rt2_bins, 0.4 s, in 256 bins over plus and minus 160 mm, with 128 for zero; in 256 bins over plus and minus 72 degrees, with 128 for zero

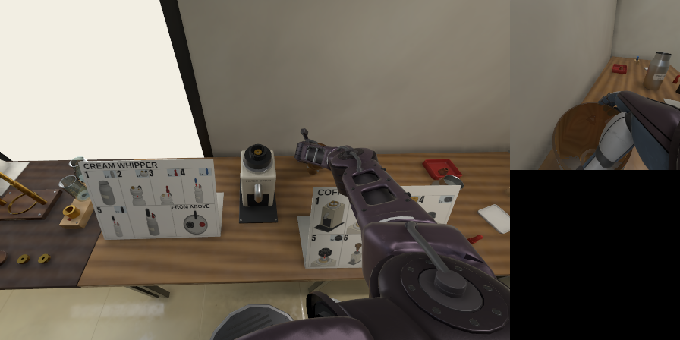R 577 -497 123, 57 -23 -79, -37 -93 0, 81, tips 14 -20 98, 18 98 99, 3 98 101, -11 95 100, -24 89 85. Base. Head -22 51. Camera 122 -32 757, 58 -23 -78, -37 -93 0

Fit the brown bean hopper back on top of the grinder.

0 128 128 131 128 128 128 0 127 128 128 128 128 128 128 127 129 128 127 128 128 128 128 128 128 128 128 128
